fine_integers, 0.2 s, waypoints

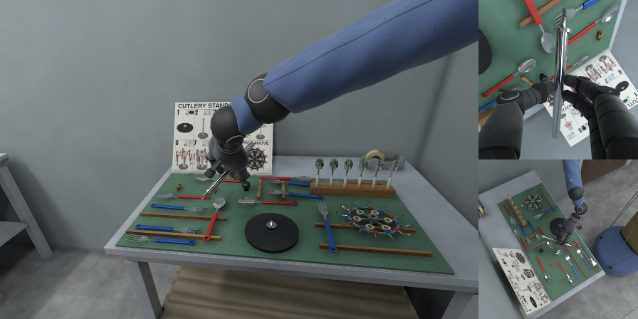R 702 -175 154, 64 18 -74, 34 80 49, 11, tips 0 -16 176, 15 17 178, -15 17 178. Base. Camera 76 -320 504, 88 16 -44, 15 -99 -5
70161,-17540,15369,6652,23793,4965,1101,0,-1634,17569,1517,1716,17766,-1517,1717,17768,0,0,0

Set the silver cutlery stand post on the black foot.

68649,-19465,16159,9984,21750,7215,0,0,946,16185,1517,-489,16840,-1517,-488,16824,-9,-12,-3
